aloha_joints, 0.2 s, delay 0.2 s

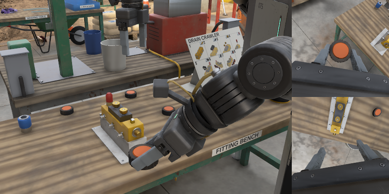R joints 137 -6 -133 86 -44 50 -141, 531 -22 1193, -2 0 -100, -56 -83 1, 86. L joints 102 82 -97 124 -50 -10 -75, 520 410 1102, 64 -28 -71, -41 -91 0, 54. Torso joints 797. Base. Camera 540 888 1448, -4 -90 -42, -100 5 -1
[1.774, 1.437, -1.698, 2.162, -0.868, -0.168, -1.311, 0.49, 2.383, -0.103, -2.322, 1.503, -0.759, 0.878, -2.458, 0.78, 0.797, 0.000, 0.000, 0.000]

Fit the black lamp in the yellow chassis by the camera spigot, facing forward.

[1.776, 1.438, -1.697, 2.164, -0.871, -0.167, -1.309, 0.41, 2.193, 0.116, -2.234, 1.551, -1.004, 0.656, -2.019, 0.78, 0.796, 0.000, 0.000, 0.001]
